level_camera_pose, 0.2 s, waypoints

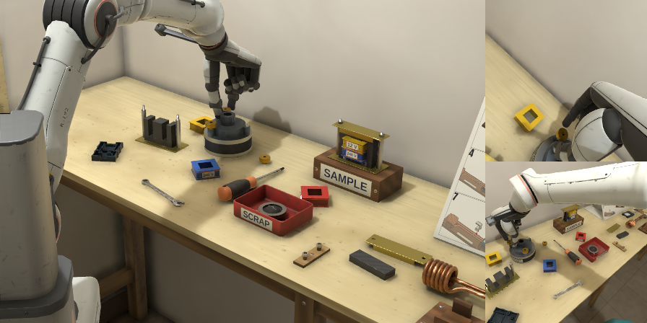R -38 712 1783, 0 100 1, 52 -1 85, 17, tips 21 39 177, 21 94 178, 9 61 106, -14 57 94, -30 56 85. Base. Camera 799, 0 43 90, 100 -1 0
R491678696500600501552499585017t500500500i500500500m500500500r500500500l500500500 B500500500

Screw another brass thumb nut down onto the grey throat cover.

R491678696500600501552499585012t500505500i500496500
